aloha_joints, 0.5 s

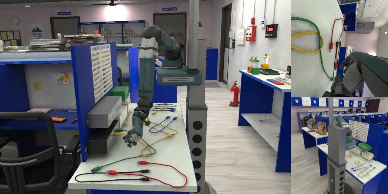R joints -72 65 103 -46 -62, 273 574 68, 67 33 -67, -45 89 0, 15, tips 17 26 106, 17 68 108, 6 44 74. Torso joints 768. Base. Camera 60 1572 546, 11 -96 -24, -99 -11 -3
[-1.252, 1.139, 1.803, -0.807, -1.080, 0.16, 0.017, 0.026, 0.106, 0.017, 0.068, 0.108, 0.006, 0.044, 0.074, 0.768, 0.000, 0.000, 0.000]

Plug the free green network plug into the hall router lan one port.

[-1.190, 1.321, 1.274, -0.433, -1.109, 0.18, 0.016, 0.024, 0.106, 0.016, 0.070, 0.108, 0.006, 0.043, 0.073, 0.768, 0.000, 0.000, 0.000]
